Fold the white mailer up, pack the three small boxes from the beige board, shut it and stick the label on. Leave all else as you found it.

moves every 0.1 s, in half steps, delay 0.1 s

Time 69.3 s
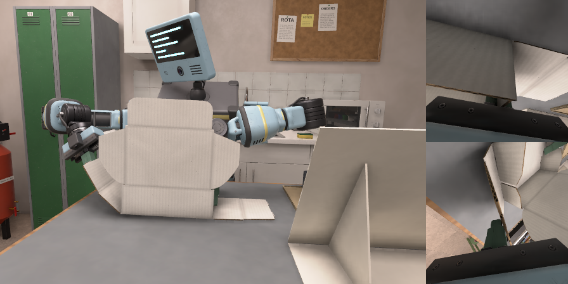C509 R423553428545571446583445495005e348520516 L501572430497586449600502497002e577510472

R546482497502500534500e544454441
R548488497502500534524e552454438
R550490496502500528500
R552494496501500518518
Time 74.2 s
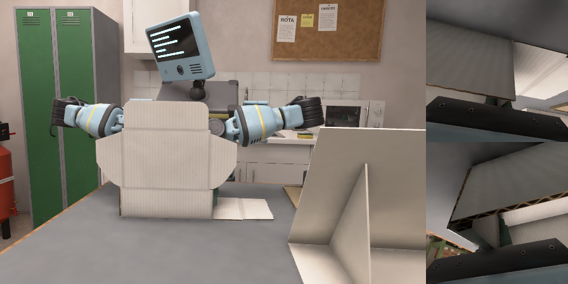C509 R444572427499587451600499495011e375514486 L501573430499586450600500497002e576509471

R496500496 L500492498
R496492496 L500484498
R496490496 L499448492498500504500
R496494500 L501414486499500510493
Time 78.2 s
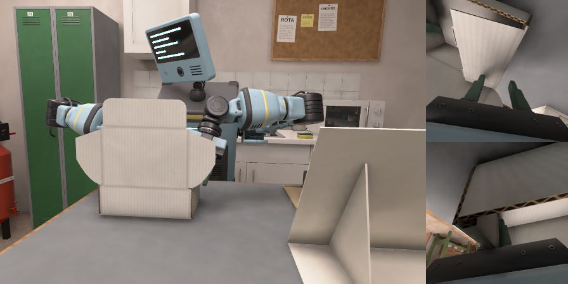C509 R432572428497586449600500494009e366515493 L487555423475582449596526496047e575506472

L500536500500502470500e453488489
L500540500500500470500e451492489
L502550500500500478500e457506489
L504554500501500486484
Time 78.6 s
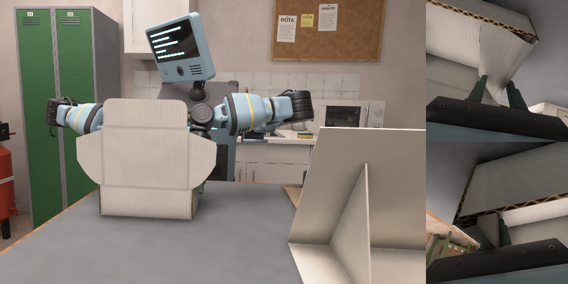C509 R432572428497586449600500494009e367514493 L486562423492585448600507495043e565505469

L510534499
R500498498496500500500 L514510501500500498483
R500496498 L518500501
L520500499
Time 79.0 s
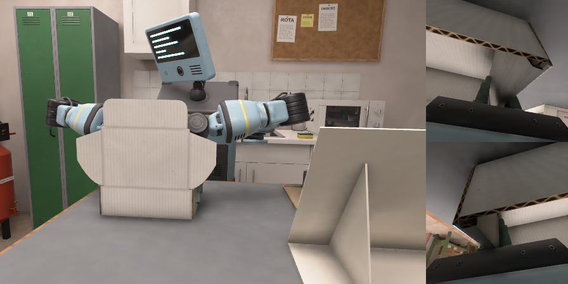C509 R432572428497587450600500495009e366514493 L487568423496585448600502495024e563507468

L516502499
L510504499502498494500
hold
L508506497502498496492
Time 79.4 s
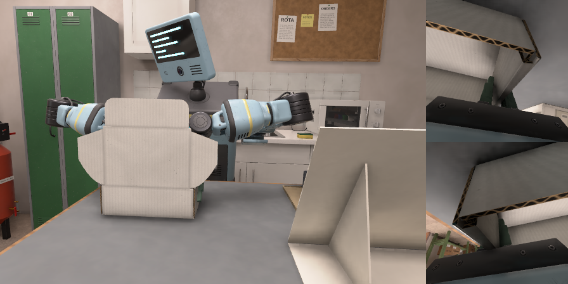C509 R433572427498586449600500495009e367514493 L489567423496585448600502495016e565506469

L508506497502498496492
L508506497502498496492
L504506500502498496495
hold
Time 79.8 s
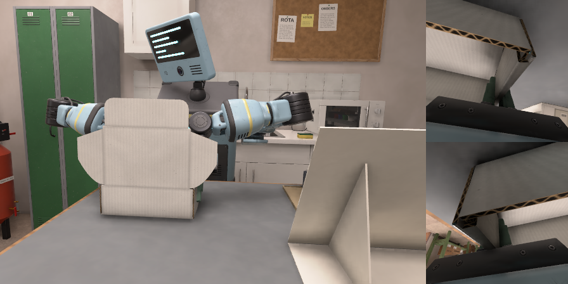C509 R433572428497586449600500495009e367514493 L489567423496585448600501495009e565506469

hold
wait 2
L504518500502498498509
L504530500
L504536500
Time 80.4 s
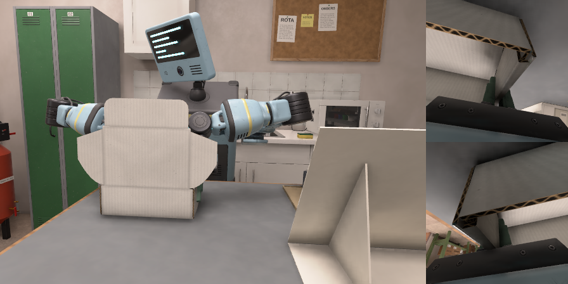C509 R433572428497586449600500494009e367514493 L489568423497586448600500495009e565506469

L504534500
L504532500
L504534500502498500510
L504536500
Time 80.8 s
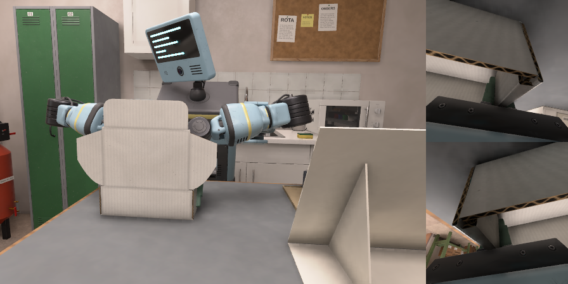C509 R432572428497587451600500494009e367514492 L489571423497586448600500495010e564508468

L500536498
L498534496
L498532496
L498532496494498498497
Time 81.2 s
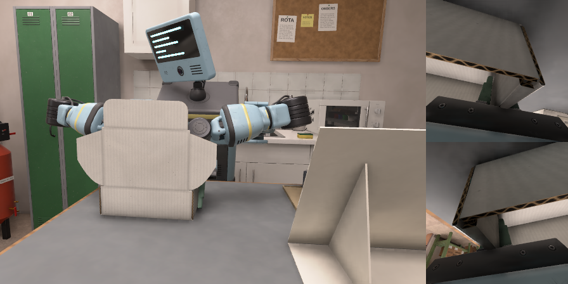C509 R432572428496587451600501494009e367514492 L489572423497587451600501495020e564509468

hold
L498532496494498496497
hold
L498532496492498497497
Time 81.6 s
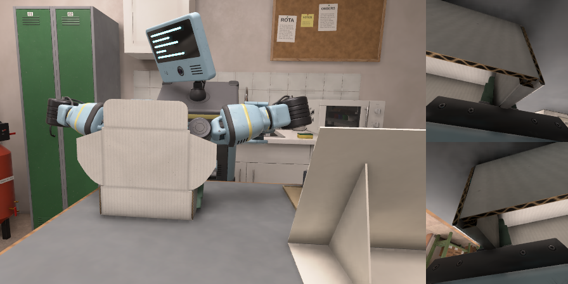C509 R432572428496587451600501494009e367514492 L489572423496587451600501495014e564509468

hold
hold
R500498494494498500510 L498516496494498498520
R500498494494498500521 L498496496
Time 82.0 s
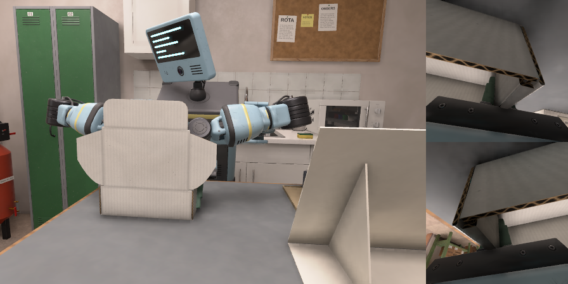C509 R432572428496587451600501494009e367514493 L489572423496587451600501495011e564509468

L500456500
R498496502 L502412506
R501456508 L515392511496490500500e513438519
R501414512 L533402512498480502505e520440523
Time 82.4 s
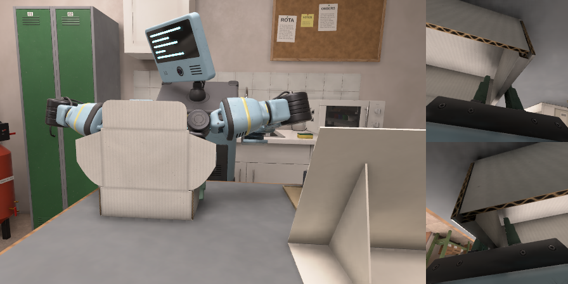C509 R432571427497586449600501494030e366514493 L488563424497586450600500495031e564504469

R495394514500492498500 L565436507500462506500
R487398513500480498503e474462536 L592472503503444508504
R474410506496460496500e459478551 L606492501503436510500
R462428501496442496500e444500564 L608500502503434510505
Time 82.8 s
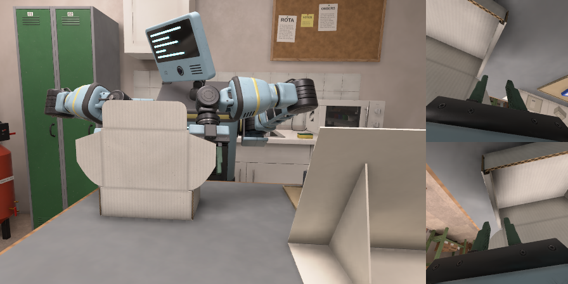C509 R431551430501586448600500501033e363506498 L501549426507586450597504522040e571496474

R454446501496434494500 L608504502503434510500
R454456499494434494505 L606502501503434510504
R456462497494434496500 L608504500503434510500
R458462495494434496500 L608502502503434510504
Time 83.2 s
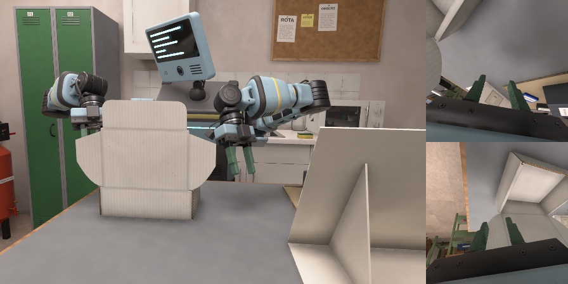C509 R422538430527583451589497545038e353508510 L525549426523589459575511565049e583497478

R461464491494432494500 L608502502503436510500
R465466484494432494500e509504483 L608502502503436510505e548506531
R476472476494434496500 L608504500503434510500
R488476467492434497503 L604502501503436510504
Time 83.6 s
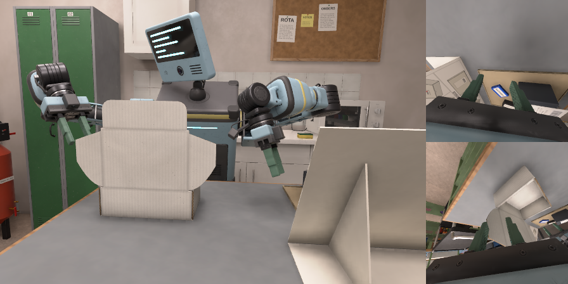C509 R413530428551580468557496582038e352511511 L548549427532591474534514593058e595499484

R497486458494440496500 L596504501505442510500
R503490456494448498500 L584504500503448508500
R505494464496458498500 L584502502503450508504
R503496480 L594502503503444510500
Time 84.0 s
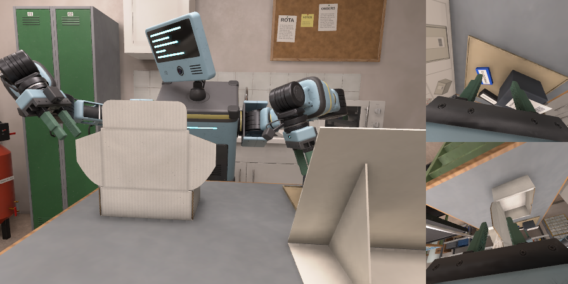C509 R412526420563577490516499599041e363510497 L569550427533594491490513599062e602502489

R500500494498494500500 L604502503503438510505e526506524
L606500503503436510500
L606500501501436510504
L606504501503436510500
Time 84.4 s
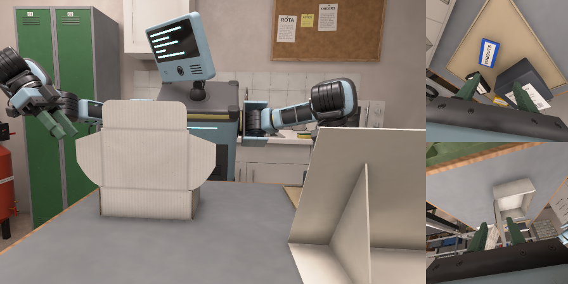C509 R412525417564576496506500600041e369509492 L590550428526596506448509585071e608504494

L608504500503434510504
L606502501503434510500
L590502502503446508500
L548500501500472504500
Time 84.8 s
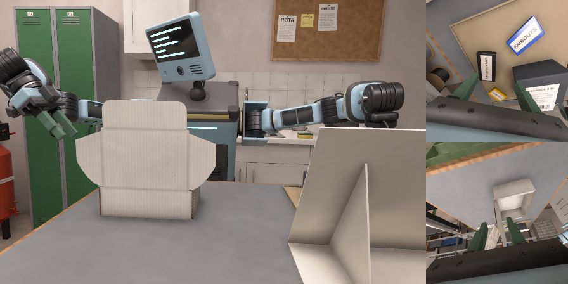C509 R412525417564577496506500600041e369509492 L614551428512598518413501549079e609507495

hold
hold
hold
hold
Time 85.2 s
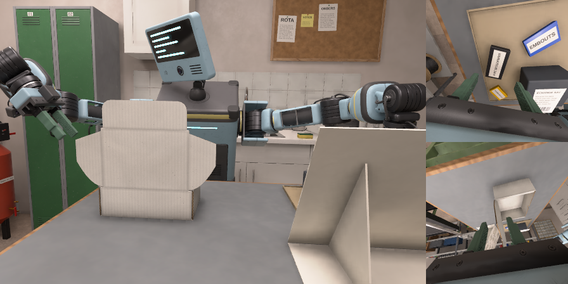C509 R412525417564577496506500600041e369509492 L620551428507598519408500538079e609508494

L506534498
L510568495
L508586495
L502580498
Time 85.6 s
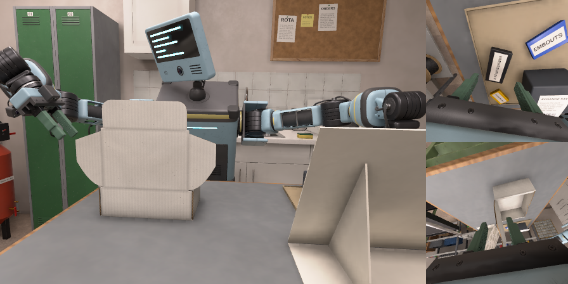C509 R412525417564577496506500600041e369509492 L621558428508598519408500538079e609511494

L498564500
L498546500
L500526500500500500500
hold
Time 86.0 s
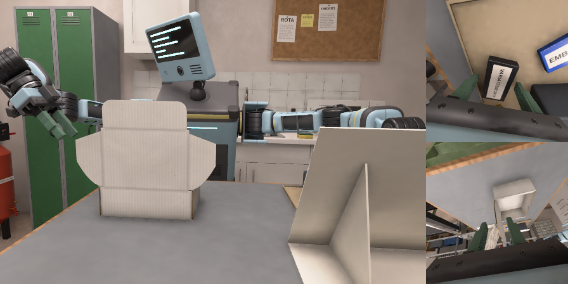C509 R412525417564577496506500600041e369509492 L621572428508598519408500539079e611516494

hold
L500498500500500500460
L500498500500500500460
L500500500500500500460
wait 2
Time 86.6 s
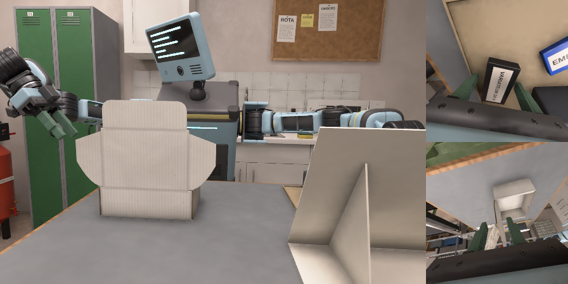C509 R412525417564577496506500600041e369509492 L621573428508598519408500539079e611517494

hold
L500500500500500500460
L500500500500500500490
L500500500500500500490
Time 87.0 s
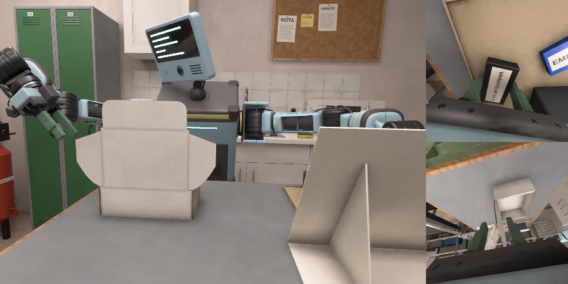C509 R412525417564577496506500600041e369509492 L621573428508598519408500539054e611517494

L500500500500500500490
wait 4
L500456500e496476500
L498412500e492458499
L488392501500506500500
L474402504500512500500
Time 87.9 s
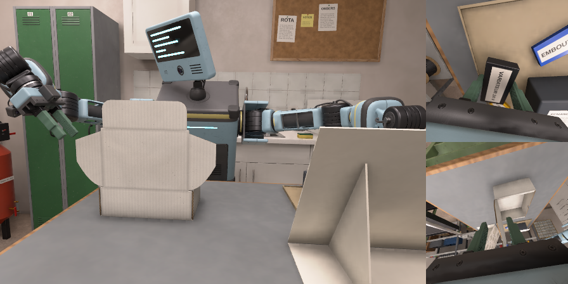C509 R412526417564577496506500600041e369509492 L621561428508598519408500539054e610512494

L444428504500526500500
L416462508502540498500
L400486509502548498500
R500500500 L394496509500548500500
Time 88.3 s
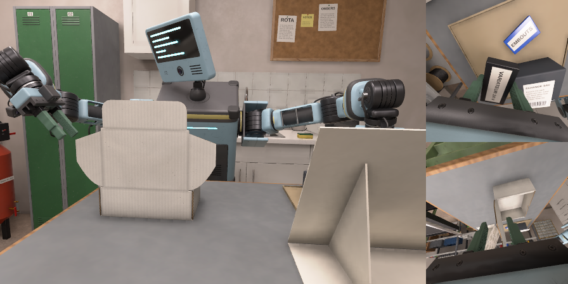C509 R412525417564577496506500600041e369510492 L607548429513598517419501559054e609506495

L394500509500548502500e494492496
L394500509500550502500e487486491
L394500509500550502500
L392502510502548502500
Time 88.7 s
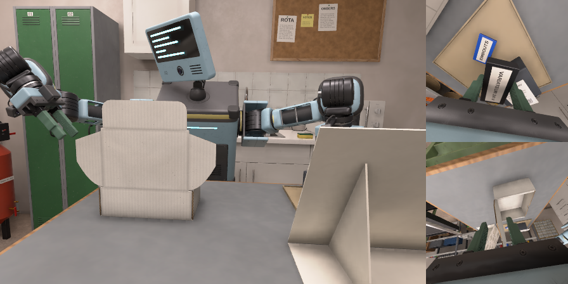C509 R413525417564577496506500600041e369509492 L585548431518598511446501584054e608504494

L394502509502548500500
L394500507500550500500
L394498509500550502500
L394498509500548502500e458484471
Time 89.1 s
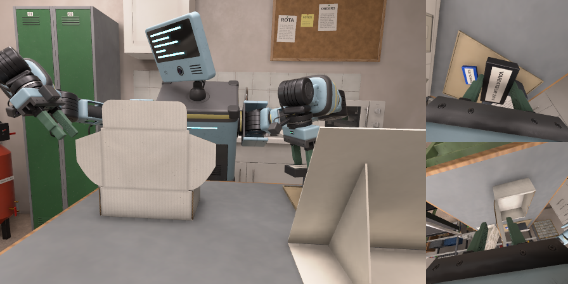C509 R412525417564577496506500600041e369509492 L562548432521598504480500598054e602503489

L394500509500548500500
L394500509500548500500
L394500509500550500500
L396500509500550502500
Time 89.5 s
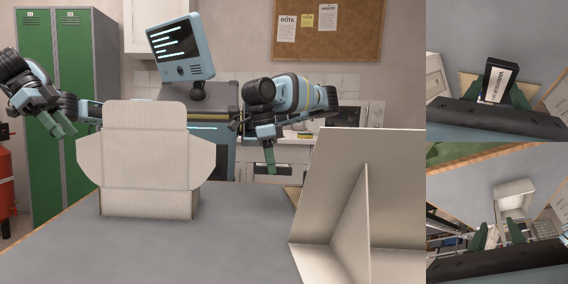C509 R412525417564577496506500600041e369509492 L539548434521598497516500599054e592500482

L396500509500548502500e436488470
L396500507500548500500
L394500505500550500500
L394502501500550502500
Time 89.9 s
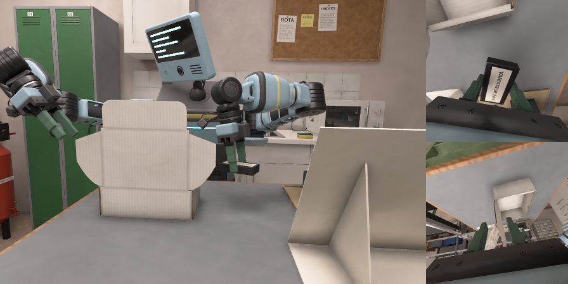C509 R412525417564577496506500600041e369509492 L516549436519598490551499586054e578498475

L396502497500548502500
L395502495500548500500
L393502496498548500500e417502486
L395504495498548502500e419498492
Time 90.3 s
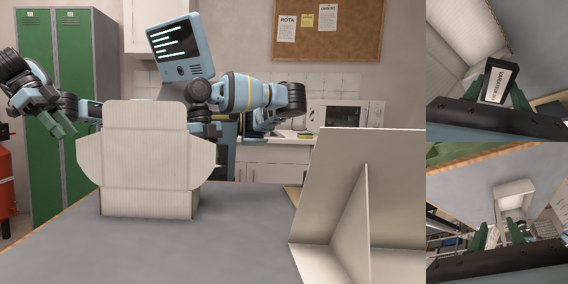C509 R413525417564577496506500600041e369509492 L493549435514598484578499562054e561499470

L395504493500550502500
L395504493500550500500
L395504493500548500500
L395502493498548502500
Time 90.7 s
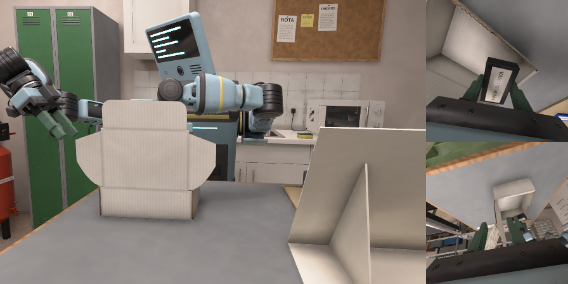C509 R412525417564577496506500600041e369509492 L471550434507598481595499530054e543500468

L395504493498550502500
L403504493498546502500
L440502496500528500500
L478500498500510500500
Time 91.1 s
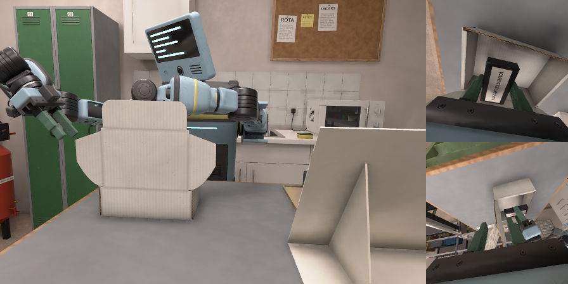C509 R412525417564577496506500600041e369509492 L450551433500598480600500496054e524504471

hold
hold
hold
hold
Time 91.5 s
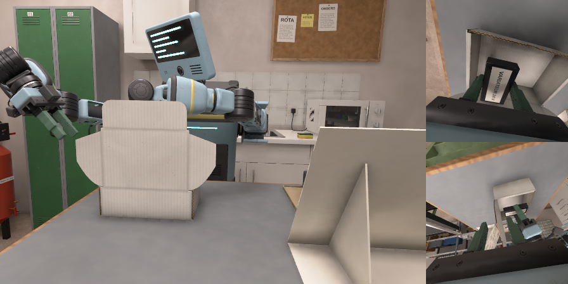C509 R413525417564577496506500600041e369509492 L449551432499598480600500495054e521504472

L500534500
L502570500
L502586500
L500580500
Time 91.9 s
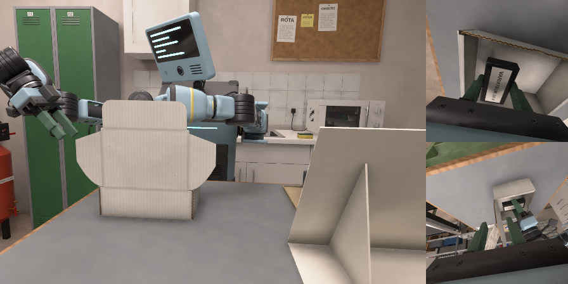C509 R412525417564577496506500600041e369509492 L449561432499598480600499495054e521508471

L500566500
L500548500500500500510
L502524500500500500509
L500508500
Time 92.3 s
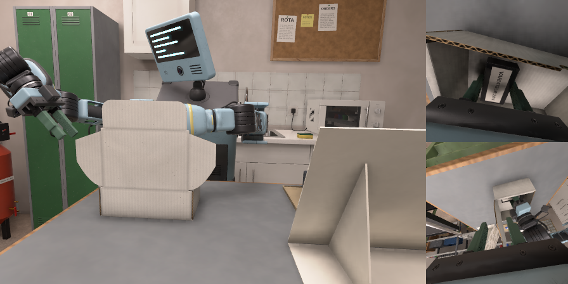C509 R412525417564577496506500600041e369509492 L449574432500598480600499494061e522515469

hold
hold
hold
L500454500
L502410500
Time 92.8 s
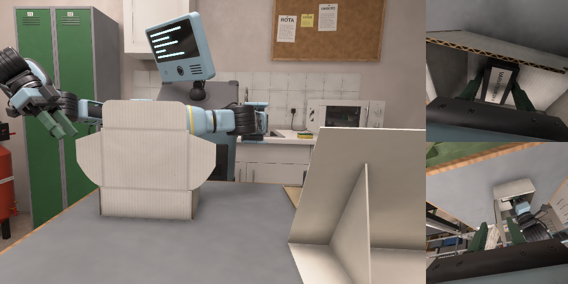C509 R412525417564577496506500600041e369509492 L449574432500598480600499494063e522516469

L510390499
L524402498500498500504
L556430492500494500500
L586464490500490500503
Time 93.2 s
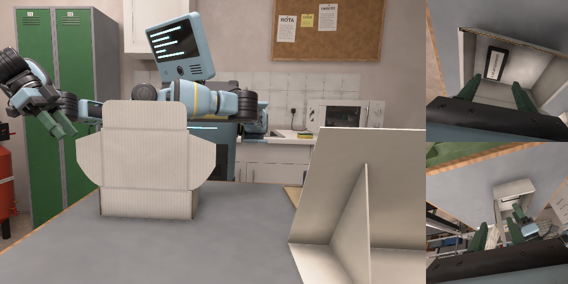C509 R412525417564576496506500600041e369509492 L452552432499598479600500496067e524505470

L603486487500488500500
L607498486500488500504e600490491
L607502488500490500500e600492497
L607502488500490500503
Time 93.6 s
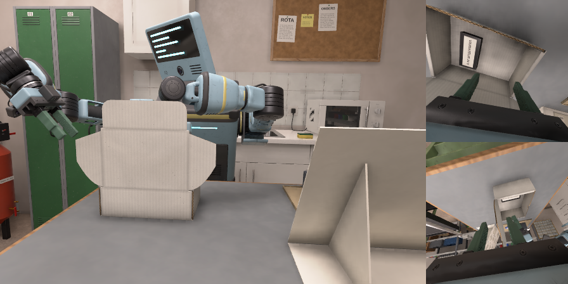C509 R412525417564577496506500600041e369509492 L475549429501598479600500504074e543502468

L607502486502488500500
L607504486502488498503
L605502489500490498500
L607502488500490500503
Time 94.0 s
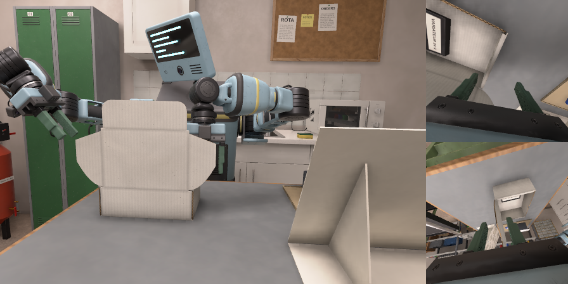C509 R412525417564577496506500600041e368509492 L497550427503598479599500512080e564502469

L607502486500488500500
L607502486500488500504e576502531
L605502487502488498500
L607500486502488500503
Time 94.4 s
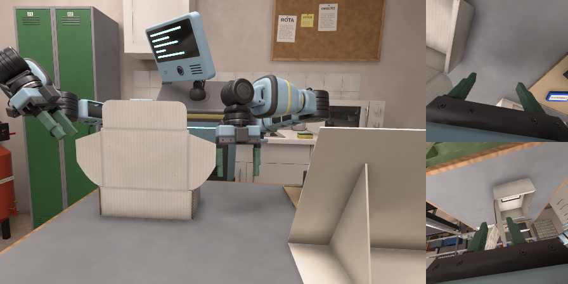C509 R412526417564577496506500600041e369509492 L521550424504598479598500520087e582504475

L607502486500490500500
L607502488500490500504
L605502489500488498500
L605500487500488498503e551506541
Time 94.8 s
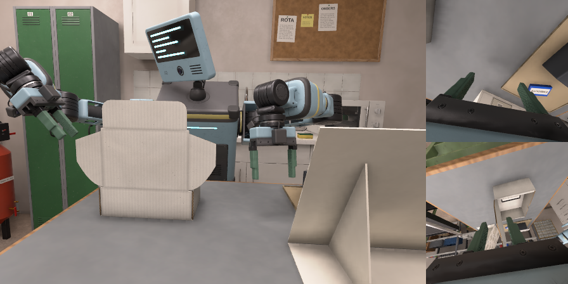C509 R412525417564577496506500600041e369509492 L544550422506598480596500528094e596506483

L607502486500488500500e547504541
L607502486500488500503
L607502486500488500500
L605500487500490500504
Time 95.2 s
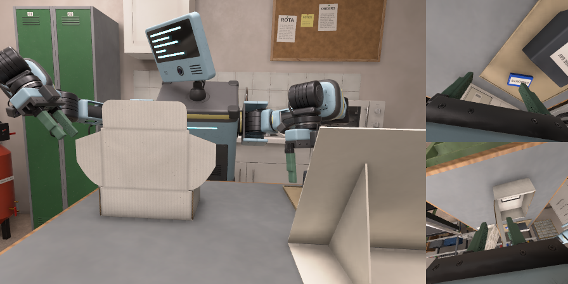C509 R412525417564577496506500600041e369509492 L567551419508598481593500536100e606508491

L605502487500490500500
L599502489500490498500
L564502493500492498500
hold
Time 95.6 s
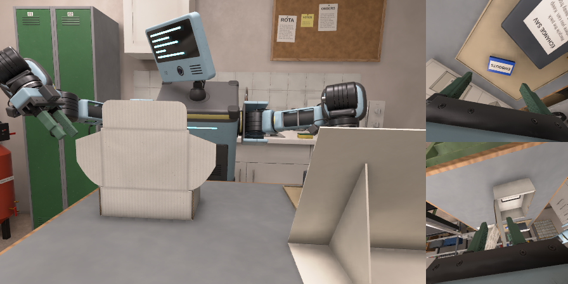C509 R413525417564577496506500600041e369509492 L589551417509598482590500543104e612511497

hold
L498498500
hold
hold
L500534498500502500500
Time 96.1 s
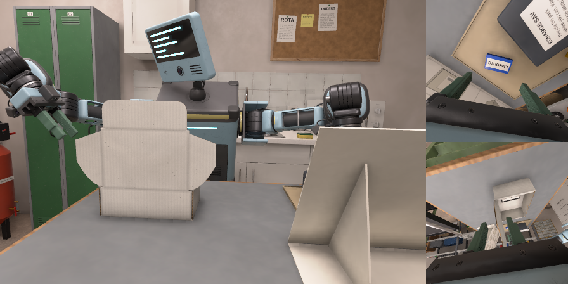C509 R412525417564577496506500600041e369509492 L589551416509598482590499544104e612511497

L502568496500504500500
L504584496e509524507
L502578498e506522504
L498564500e504518502
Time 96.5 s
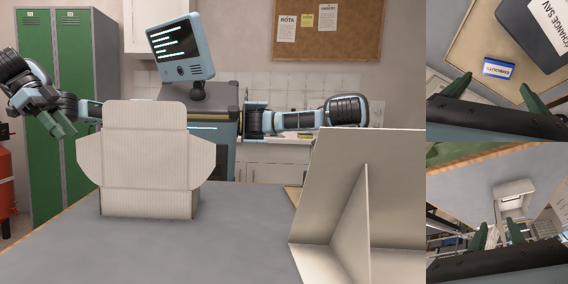C509 R413525417564577496506500600041e369509492 L590562416509598482591499542104e613515497

L498548500
L500524500
hold
hold
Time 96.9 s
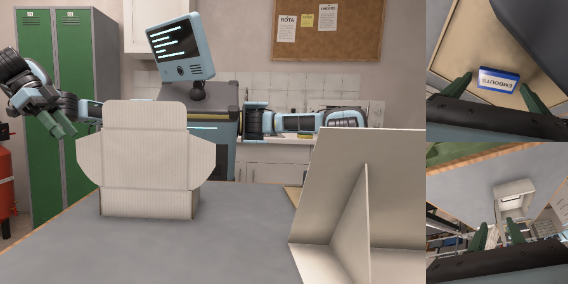C509 R412525417564577496506500600041e369509492 L589573416509598482591499542104e614518498

L500500500500500500460
L500500500500500500460
L500500500500500500460
L500500500500500500460
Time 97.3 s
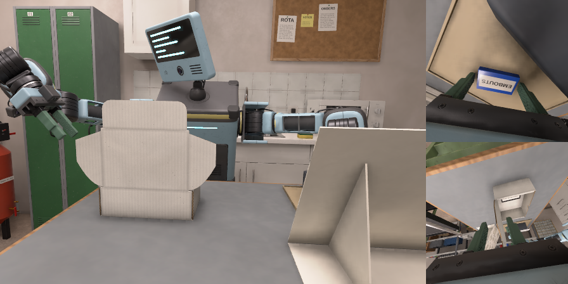C509 R412525417564577496506500600041e369509492 L590573416509598482591499542086e614518498

L500500500500500500490
L500500500500500500490
L500500500500500500490
L500500500500500500490
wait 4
L500454500
L498410500
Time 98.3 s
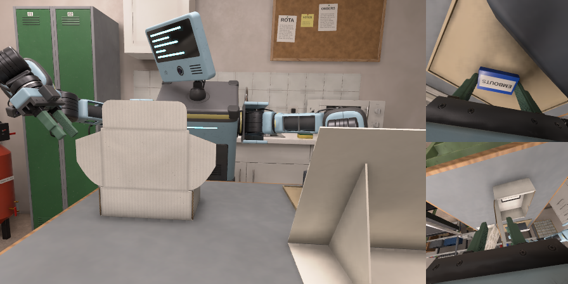C509 R412525417564577496506500600041e369509492 L590573416509598482591499542077e614518498

L488392501500502500500
L472404504500504500500
L440434508500506500500
L413468512500510500500e479476481
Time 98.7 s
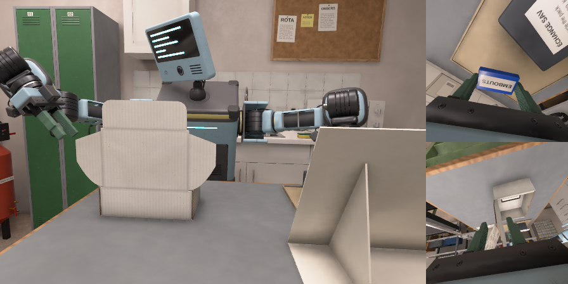C509 R412525417564577496506500600041e369509492 L587553416509598481591500541077e612512497

L397490513500512500500
L395498513500514500500
L393504516502514500500
L393504516502512500500
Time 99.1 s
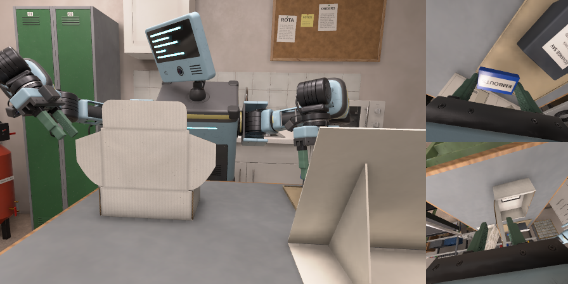C509 R412525417564577496506500600041e369510492 L566549419507598480594500533077e607508492

L393502514500512500500
L393502514500514502500e453488465
L395502515500514502500e449486465
L395502515500512500500e445488466
